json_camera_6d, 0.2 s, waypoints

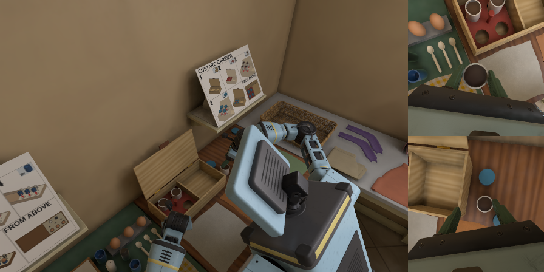R 117 131 1399, -39 60 70, 34 -61 71, 72. L -114 386 1075, -10 42 90, 97 -15 18, 52. Base. Camera 1141, 0 -76 -65
{"right": {"position": [0.117, 0.131, 1.399], "rotation": [-0.855, -0.517, -0.041, 0.337, -0.614, 0.714], "gripper": 0.072}, "left": {"position": [-0.114, 0.386, 1.075], "rotation": [-0.212, -0.897, 0.388, 0.972, -0.152, 0.180], "gripper": 0.052}, "base": [0.000, 0.000, 0.000]}

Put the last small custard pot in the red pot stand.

{"right": {"position": [0.124, 0.140, 1.425], "rotation": [-0.876, -0.480, -0.045, 0.303, -0.621, 0.723], "gripper": 0.072}, "left": {"position": [-0.114, 0.385, 1.074], "rotation": [-0.212, -0.897, 0.388, 0.972, -0.152, 0.180], "gripper": 0.047}, "base": [0.000, 0.000, 0.000]}
